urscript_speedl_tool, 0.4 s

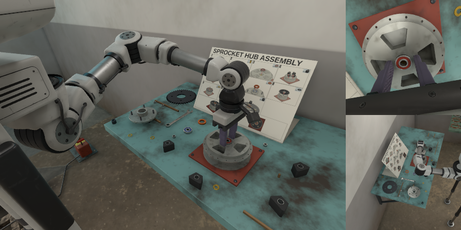R 147 426 481, 0 100 0, -75 0 -66, 39. Base. Camera 500, -5 55 83, 100 9 0

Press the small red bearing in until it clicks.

speedl(in_tool([0.000, 0.000, -0.021, 0.00, 0.00, 0.00]), a=5)
rq_move(164)
set_base([0.000, 0.000, 0.000])
